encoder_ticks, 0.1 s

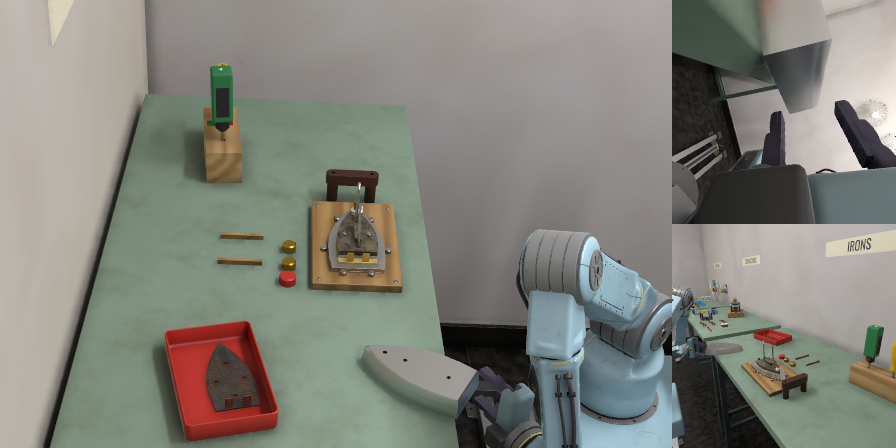R joints -44 45 23 130 -113 139 38, 334 176 -4, 51 -86 0, 0 0 100, 49. Torso joints 373. Base. Camera 665 1418 1165, -5 -83 -56, -100 2 6
1549,2559,2314,3523,757,3626,2484,49,373,0,0,2048

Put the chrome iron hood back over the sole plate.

1581,2552,2309,3547,745,3601,2506,49,373,0,0,2048
